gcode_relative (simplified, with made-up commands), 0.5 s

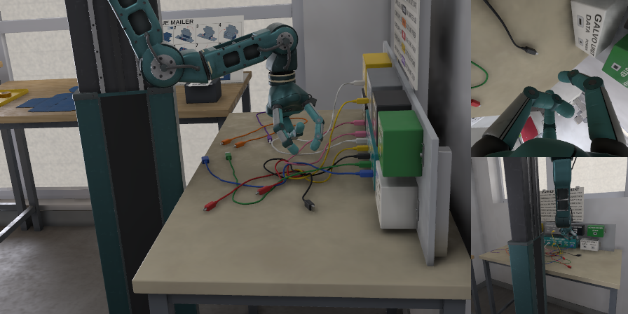R 98 391 132, 62 17 -77, 74 21 64, 37, tips 0 29 107, 22 13 153, -22 13 153. Base. Camera 1328 226 554, -94 2 -33, 4 100 -7

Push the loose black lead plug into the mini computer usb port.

G91 G1 X-0.2 Y0.2 Z-48.7 A0.0 B0.0 C0.0 S36.7
M100 (base) -0.3 0.0 0.0
